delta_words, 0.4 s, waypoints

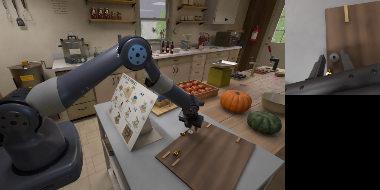R 268 492 603, 29 87 39, 80 0 -59, 40. Base. Camera 541, -1 43 90, 100 1 0

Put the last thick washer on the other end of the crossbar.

R down 26 cw 1 B500500500
